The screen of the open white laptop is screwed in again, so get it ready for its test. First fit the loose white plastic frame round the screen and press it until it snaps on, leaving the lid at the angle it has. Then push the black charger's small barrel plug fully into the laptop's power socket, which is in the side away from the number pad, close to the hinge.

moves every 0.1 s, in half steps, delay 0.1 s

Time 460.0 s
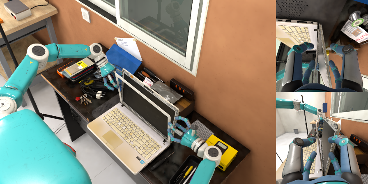C547 R537757433434502575555570546054t500470623i530500623m500538624r469500623e530753334 L470771509555571456507548587059t500537623i537500623m500464623r464500623e383709494

R518546503494508509500m500492499 L506498506
R515550512493510511500m500491499 L506498506
R510548512493508511500 L505498504
R501532513495506508500 L504496502
R493516516497504502500 L504498502
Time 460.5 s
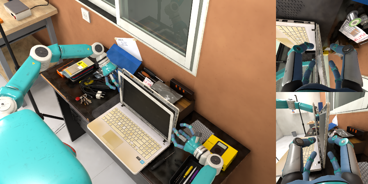C547 R542770434440501580551577538047t500470623i530500623m500531623r469500623e526756338 L472771511555571456507548587059t500537623i537500623m500464623r464500623e386711494

R486506518498502501500
R482500521
R480496517 L497496499
R482496513
R490498506
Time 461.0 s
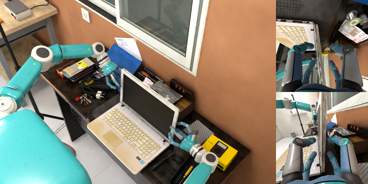C547 R539771439441501580551578537047t500470623i530500623m500530623r469500623e524757341 L472771512555571456507548587059t500537623i537500623m500464623r464500623e387711494

hold
hold
hold
R502496499t500505500i495500500m500495500r505500500 L501496490t500495500i495500500m500505500r505500500
R503498501 L503496482
